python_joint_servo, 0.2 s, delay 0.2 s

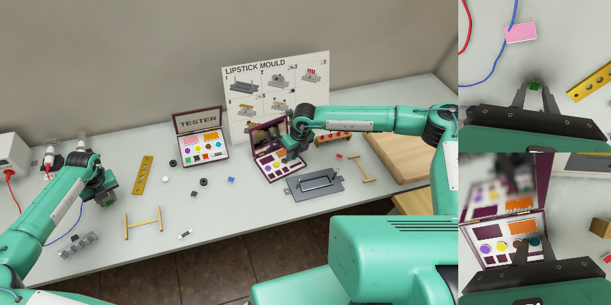R joints 95 35 -109 93 -87 74 -136, 622 -172 20, 0 0 -100, 23 -97 0, 27. L joints 100 66 -115 87 -85 76 -142, 596 506 27, -1 1 -100, 31 -95 -1, 33. Torso joints 596. Base. Camera 56 218 886, 59 -15 -80, -25 -97 0
right.servo_j([1.663, 0.608, -1.895, 1.631, -1.514, 1.290, -2.368])
right.gripper.move(0.027)
left.servo_j([1.753, 1.147, -1.999, 1.523, -1.489, 1.321, -2.475])
left.gripper.move(0.033)
torso.move(0.596)
base.move(0.000, 0.000, 0.000)

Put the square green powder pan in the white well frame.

right.servo_j([1.661, 0.608, -1.896, 1.631, -1.516, 1.288, -2.367])
left.servo_j([1.754, 1.140, -2.027, 1.518, -1.485, 1.294, -2.476])
torso.move(0.597)
